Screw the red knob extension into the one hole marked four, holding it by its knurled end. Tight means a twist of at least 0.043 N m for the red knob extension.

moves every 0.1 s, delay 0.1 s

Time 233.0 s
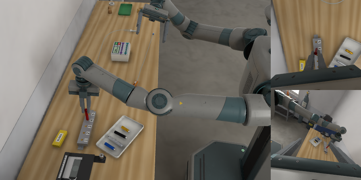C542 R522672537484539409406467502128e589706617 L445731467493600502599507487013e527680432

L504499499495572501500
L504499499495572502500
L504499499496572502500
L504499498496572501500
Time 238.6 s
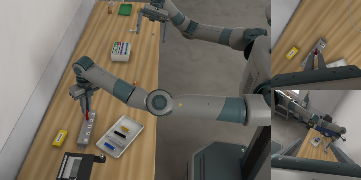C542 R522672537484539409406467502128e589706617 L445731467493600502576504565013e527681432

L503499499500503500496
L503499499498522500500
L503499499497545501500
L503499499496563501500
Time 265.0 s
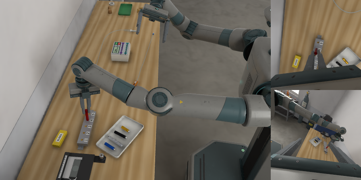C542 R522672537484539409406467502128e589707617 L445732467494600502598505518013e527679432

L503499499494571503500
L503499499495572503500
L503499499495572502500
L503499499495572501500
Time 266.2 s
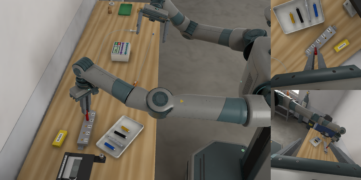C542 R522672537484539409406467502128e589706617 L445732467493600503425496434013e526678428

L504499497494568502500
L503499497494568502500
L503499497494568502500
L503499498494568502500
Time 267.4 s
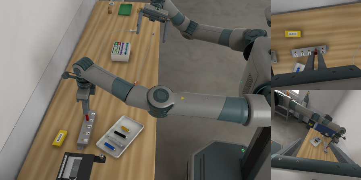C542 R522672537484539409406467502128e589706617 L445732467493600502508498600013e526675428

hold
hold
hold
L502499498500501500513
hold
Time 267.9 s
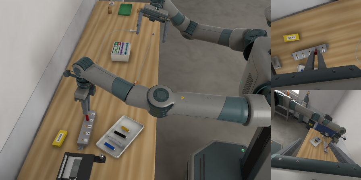C542 R522672537484539409406467502128e589706617 L445732467493600502523500597013e526675428

hold
hold
L503497499500499501524
L503491499501498502500
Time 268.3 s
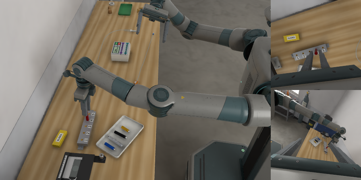C542 R522672537484539409406467502128e589706617 L445732467493600502523500597040e526675429

L503482498501497503500
L503472498502495505500e500497484
L505466499503493508500e500499474
L509466497505491511500e501504458
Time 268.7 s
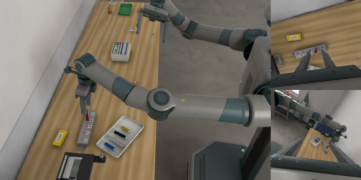C542 R522672537484539409406467502128e589706617 L445725467488599503519500598050e526674424

L513469496505490513500e504505451
L516470495506489514500e504505453
L517473495507488513500
L515476496507489512500
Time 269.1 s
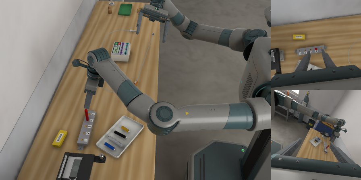C542 R522672537484539409406467502128e589707617 L450714466472596506507496600050e527675407

L512479497505491510500
L510484498504494507500
L507489498502496504500
L504494499502498502500
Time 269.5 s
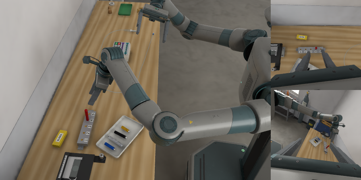C542 R522672537484539409406467502128e589707617 L453707465460591508497490599050e529676396

hold
L501499499
hold
hold
hold
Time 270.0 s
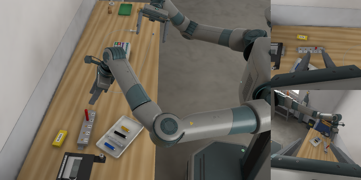C542 R522672537484539409406467502128e589707617 L454707465459591509496489599050e529676395

hold
L500499500
L499499500
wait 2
L501499500
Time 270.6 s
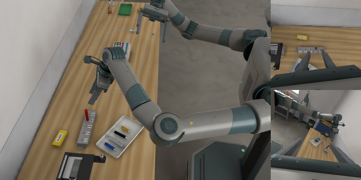C542 R522672537484539409406467502128e589707617 L453707465459591509496489599050e529676395

hold
hold
hold
hold
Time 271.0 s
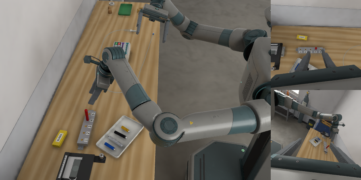C542 R522672537484539409406467502128e589707617 L453707465459591509496489599050e529676395

hold
hold
hold
hold
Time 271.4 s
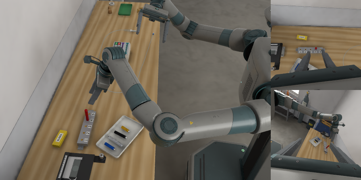C542 R522672537484539409406467502128e589707617 L453707465459591509496489599050e529676395

done
